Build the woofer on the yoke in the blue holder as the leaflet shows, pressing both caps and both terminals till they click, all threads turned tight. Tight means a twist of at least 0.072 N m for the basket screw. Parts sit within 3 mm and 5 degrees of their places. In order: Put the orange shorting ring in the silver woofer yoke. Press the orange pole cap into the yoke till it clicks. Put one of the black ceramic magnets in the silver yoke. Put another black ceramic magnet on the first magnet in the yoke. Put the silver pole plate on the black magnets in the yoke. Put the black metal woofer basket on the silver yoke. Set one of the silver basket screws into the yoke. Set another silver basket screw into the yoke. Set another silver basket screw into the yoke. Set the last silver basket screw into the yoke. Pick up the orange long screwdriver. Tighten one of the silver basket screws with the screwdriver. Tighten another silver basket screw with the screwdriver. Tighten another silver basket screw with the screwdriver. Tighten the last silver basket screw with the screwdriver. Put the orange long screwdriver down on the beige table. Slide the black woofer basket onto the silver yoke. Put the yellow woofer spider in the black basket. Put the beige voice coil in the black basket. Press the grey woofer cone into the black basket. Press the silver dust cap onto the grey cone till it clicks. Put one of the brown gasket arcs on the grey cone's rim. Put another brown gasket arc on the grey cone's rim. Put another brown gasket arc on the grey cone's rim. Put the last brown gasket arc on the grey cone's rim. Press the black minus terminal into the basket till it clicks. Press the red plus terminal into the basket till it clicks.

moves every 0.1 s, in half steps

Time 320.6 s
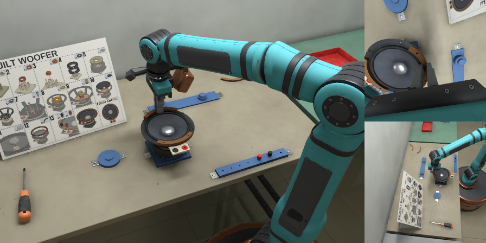C542 R488699488500600500461500592010

R503506499
hold
hold
R501500498
R501500498502500501510
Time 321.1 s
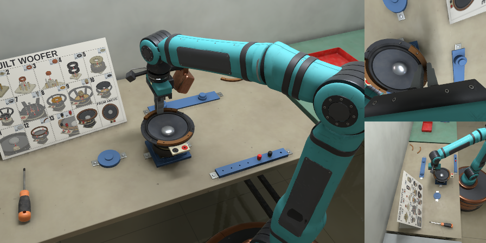C542 R489699488500600500461500592011

R501498498502500501508
hold
hold
R503496499
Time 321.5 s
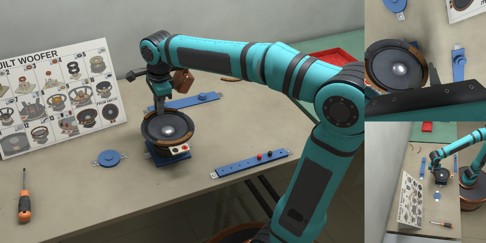C542 R488699488500600500461500592018

R502480501
R506464507
R527456538500496500500
R551462574500494500500
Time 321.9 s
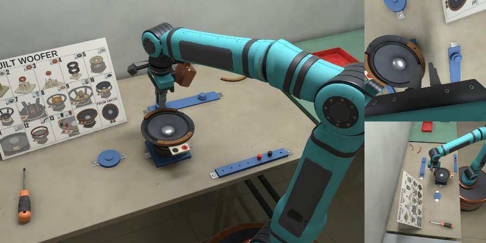C542 R491693493500600500460500591018

R572480605500494500500
R580500619500494500500
R584514623501492498500
R584520622501492498503
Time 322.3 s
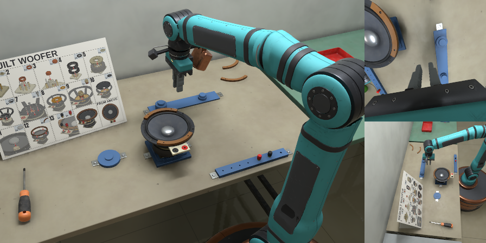C542 R505694514500600499455500589019

R584520624503492499500
R585520624503492499500
R585522623503492499500
R583522624501492498500
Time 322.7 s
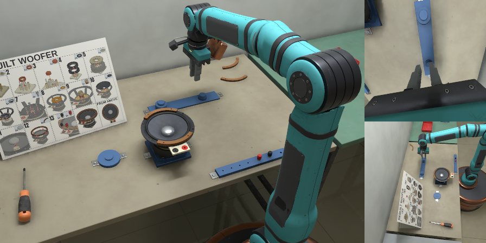C542 R520698537499600500451500587021

R584522625501492498500
R585522625503492499503
R585522623503492499500
R585522622503492499500
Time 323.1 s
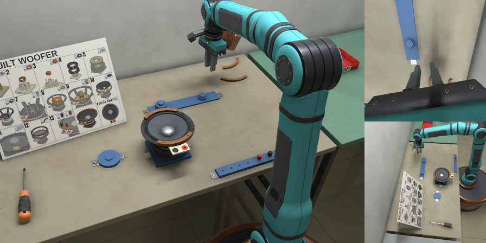C542 R536702560499600500446500584024

R583522623501492498500
R582522624501492498500
R581524624501492498500
R582530621503492499500
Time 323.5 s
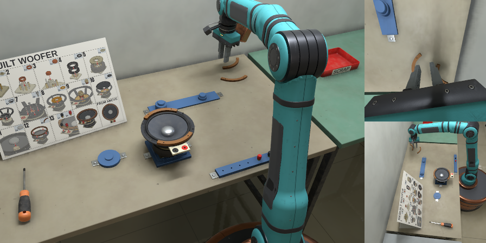C542 R551707583500600499442500581024

R577546613503494500500
R569558599501494498500
R546562566501496498500
R522554534
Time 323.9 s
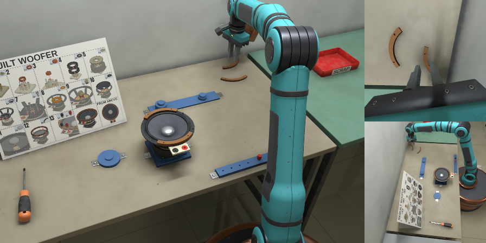C542 R562718600500600499439500579024

R506532509
hold
hold
hold
R498508496
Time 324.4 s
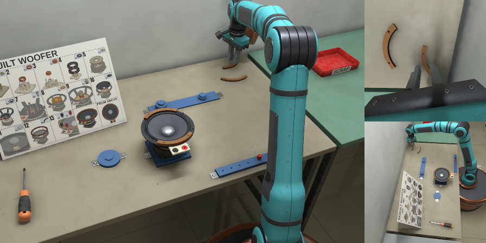C542 R562720600500600500439500579024

R495518494
R495526494
R496526495
R500518497
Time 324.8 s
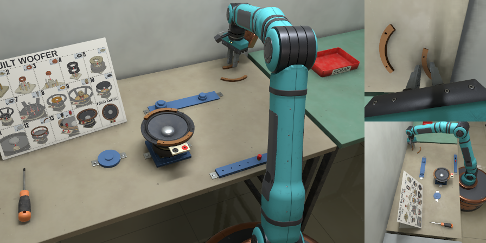C542 R562725600500600500439500579024

R500506497500500500476
hold
hold
R500498500
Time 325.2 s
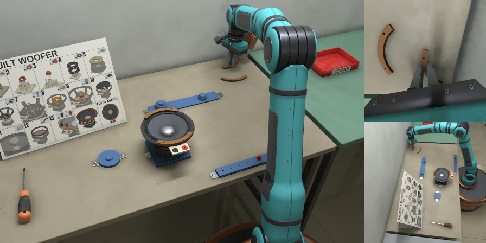C542 R562726599500600500439500579011

R500494500
R498480496
R495460486500498500500
R483440454500488500500
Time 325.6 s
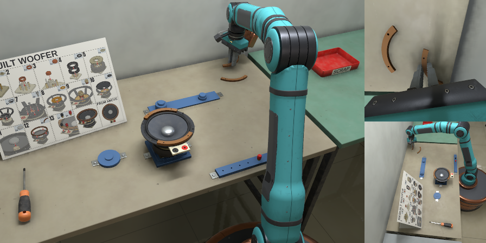C542 R561722598500600500438500579011

R471432417500478500500
R458436384500470500500
R452446370500468500500
R450458365500466500500
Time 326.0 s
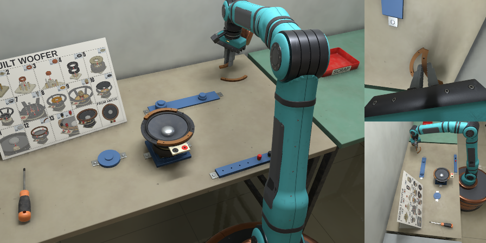C542 R553711578500600501425500566011

R449462362500466500500
R448464362498464501500
R448464362498464501500
R451464363498464501500
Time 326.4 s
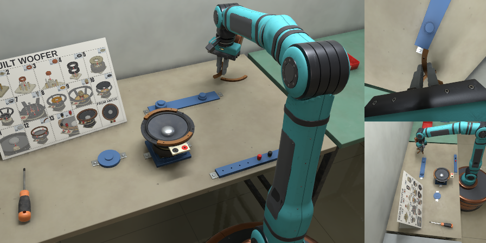C542 R544705552500600501412500547011

R450464360498464501500
R448464360498464501500
R449464361498466501500
R449464363498466501500
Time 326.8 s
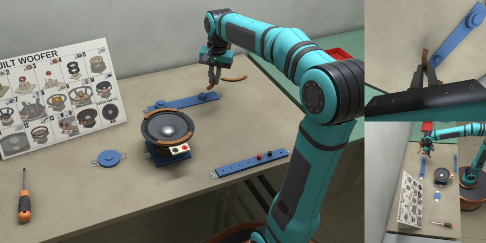C542 R535698527500600501403500526011

R451464362498464501500
R450464362498464500500
R449464361498464502500
R449466361498464502500
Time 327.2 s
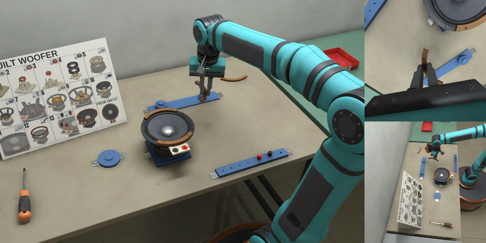C542 R525692501500600501400500503011

R449472361498464502500
R452490364498466500500
R455510375498470500500
R469530414498478502500
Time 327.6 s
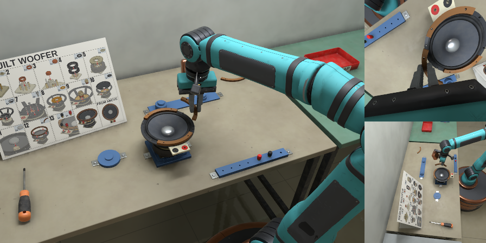C542 R517692478501600501402501482011

R485540457
R494530487
hold
hold
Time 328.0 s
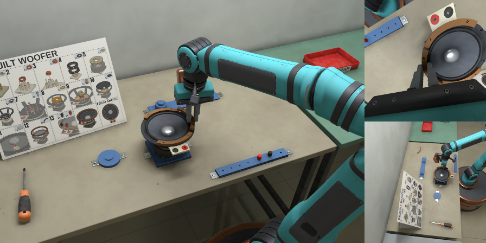C542 R515696475500600500402499479011

hold
R500500498
R500504498
R500508498
R500510498500500498500
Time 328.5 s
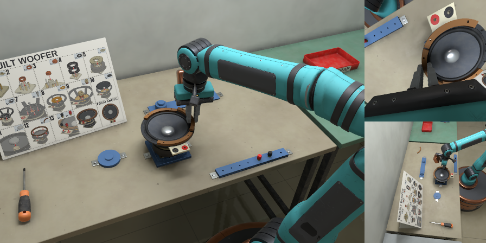C542 R515697475500600500402500479011

R500512498
R500512498
R500508498
hold
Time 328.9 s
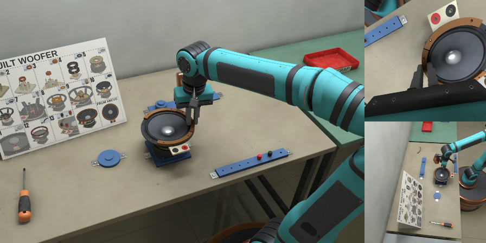C542 R515699475500600500402500480011

hold
hold
R500500498500500500510
R500500498500500500506
hold
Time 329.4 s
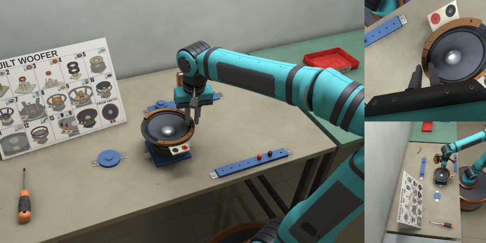C542 R515699475500600500402500480017

hold
R500496498
R500484498
R503468505502496500500
R519458535502484500500
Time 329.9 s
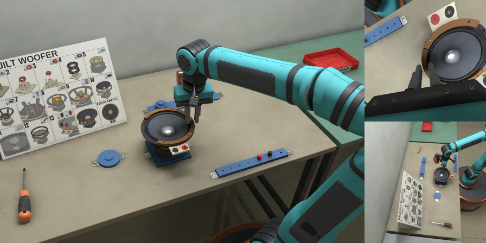C542 R515697475500600500402500479017

R536462569500468500500
R549480601500454500500
R556500616500448500500
R561514623500444500500
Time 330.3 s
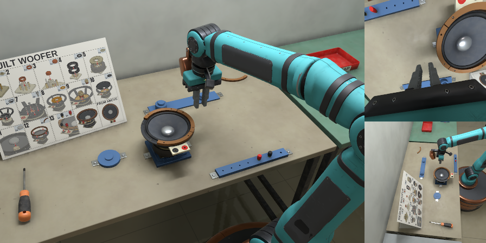C542 R523693491500600500411500455017

R562522625501444498503
R561524625501444498500
R562526624503444500500
R561526623503442500500
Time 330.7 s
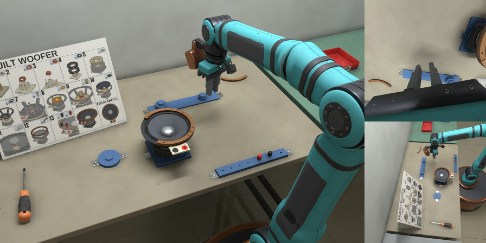C542 R534697514499600499432499426020

R562526623501442499500
R562526624502444499500
R561526625502444499504
R560526624502444499500
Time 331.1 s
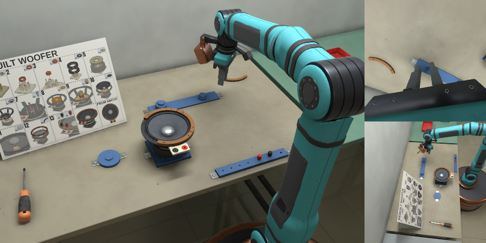C542 R545702537499600499463499407024

R560526624502444499500
R559530622502444499500
R559536619502444500500
R554550609502448498500
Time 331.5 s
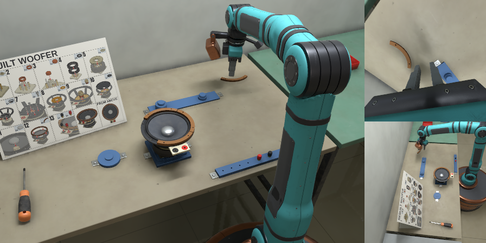C542 R556708560499600500498500400024

R548562595502456498500
R530560562502472498500
R514550530
R503528507502496500500
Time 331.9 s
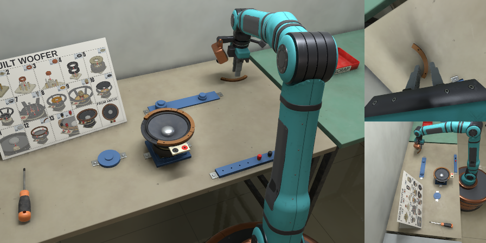C542 R563719574500600500519500402024

hold
hold
hold
R499508496500500498500
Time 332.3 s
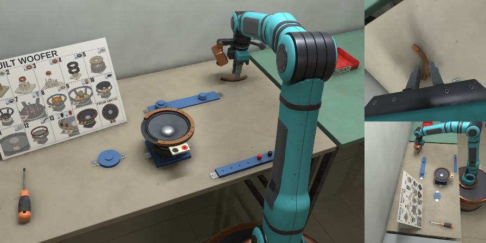C542 R563720574499600500519500402024

R499518494500498498500
R499526496
R498526498
R500516498
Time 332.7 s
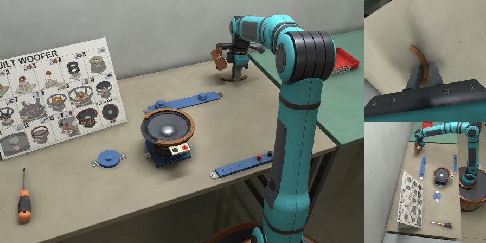C542 R563725573500600500520500402024

R500506498500500500476
hold
hold
hold
R498494498
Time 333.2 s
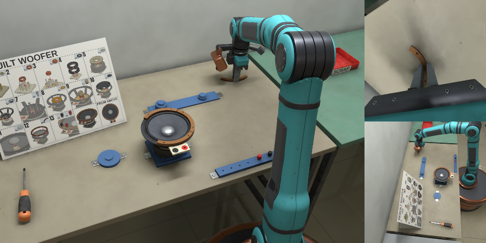C542 R563726573500600500520500402010

R499480496
R494462491500502500500
R475442464500512500500
R450432435500524500500
